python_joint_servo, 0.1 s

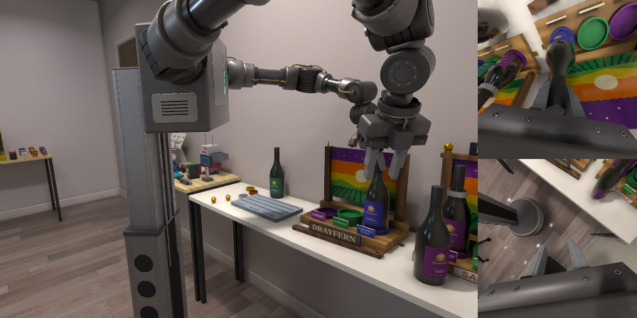R joints 112 48 -125 105 -53 22 -127, 507 -293 391, -4 34 -94, 99 10 0, 40. L joints 86 18 -104 69 -67 -17 156, 682 210 289, 33 10 -94, -27 96 0, 29. Torso joints 909. Base. Camera 287 -896 542, -11 97 -19, 99 11 -4
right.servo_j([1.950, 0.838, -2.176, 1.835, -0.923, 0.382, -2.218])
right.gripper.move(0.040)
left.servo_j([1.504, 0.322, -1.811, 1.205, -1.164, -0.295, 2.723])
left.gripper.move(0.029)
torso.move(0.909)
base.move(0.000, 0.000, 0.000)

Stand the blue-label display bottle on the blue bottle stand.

right.servo_j([1.950, 0.839, -2.176, 1.837, -0.923, 0.381, -2.218])
left.servo_j([1.497, 0.321, -1.812, 1.201, -1.157, -0.299, 2.718])
left.gripper.move(0.023)
